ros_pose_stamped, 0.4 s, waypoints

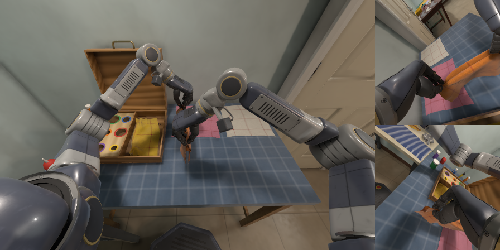R 377 95 167, 0 -1 -100, -23 97 0, 0, tips 13 36 123, 20 49 125, 4 51 125, -12 47 122, -28 49 109. L 564 152 167, 0 0 -100, -34 94 0, 0, tips 14 -36 124, 23 -48 125, 4 -49 125, -13 -47 122, -28 -49 110. Base. Head 14 46. Camera 112 21 533, 67 17 -72, 25 -97 0
right_pose: {position: {x: 0.3769, y: 0.0953, z: 0.1672}, orientation: {x: 0.117, y: -0.993, z: 0.003, w: 0.001}}
right_gripper: {position: 0.0000}
right_thumb: {thumb_x: 0.0135, thumb_y: 0.0362, thumb_z: 0.1233}
right_index: {index_x: 0.0204, index_y: 0.0489, index_z: 0.1251}
right_middle: {middle_x: 0.0039, middle_y: 0.0515, middle_z: 0.1245}
right_ring: {ring_x: -0.0121, ring_y: 0.0469, ring_z: 0.1221}
right_little: {little_x: -0.0279, little_y: 0.0492, little_z: 0.1090}
left_pose: {position: {x: 0.5638, y: 0.1516, z: 0.1667}, orientation: {x: -0.172, y: 0.985, z: -0.001, w: 0.000}}
left_gripper: {position: 0.0000}
left_thumb: {thumb_x: 0.0138, thumb_y: -0.0356, thumb_z: 0.1241}
left_index: {index_x: 0.0229, index_y: -0.0475, index_z: 0.1248}
left_middle: {middle_x: 0.0038, middle_y: -0.0494, middle_z: 0.1250}
left_ring: {ring_x: -0.0127, ring_y: -0.0471, ring_z: 0.1216}
left_little: {little_x: -0.0279, little_y: -0.0493, little_z: 0.1096}
base: {forward: 0.0000, left: 0.0000, turn_left: 0.000}
head: {pan: 0.248, tilt: 0.800}

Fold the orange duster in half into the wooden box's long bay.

right_pose: {position: {x: 0.3813, y: 0.1041, z: 0.1663}, orientation: {x: 0.117, y: -0.993, z: 0.003, w: 0.001}}
right_thumb: {thumb_x: 0.0166, thumb_y: 0.0479, thumb_z: 0.1195}
right_index: {index_x: 0.0197, index_y: 0.0390, index_z: 0.1209}
right_middle: {middle_x: 0.0041, middle_y: 0.0500, middle_z: 0.1236}
right_ring: {ring_x: -0.0125, ring_y: 0.0472, ring_z: 0.1219}
right_little: {little_x: -0.0279, little_y: 0.0498, little_z: 0.1089}
left_pose: {position: {x: 0.5693, y: 0.1578, z: 0.1657}, orientation: {x: -0.172, y: 0.985, z: -0.001, w: 0.000}}
left_thumb: {thumb_x: 0.0160, thumb_y: -0.0492, thumb_z: 0.1198}
left_index: {index_x: 0.0204, index_y: -0.0392, index_z: 0.1216}
left_middle: {middle_x: 0.0042, middle_y: -0.0457, middle_z: 0.1231}
left_little: {little_x: -0.0278, little_y: -0.0493, little_z: 0.1096}
base: {forward: 0.0000, left: -0.0001, turn_left: 0.000}
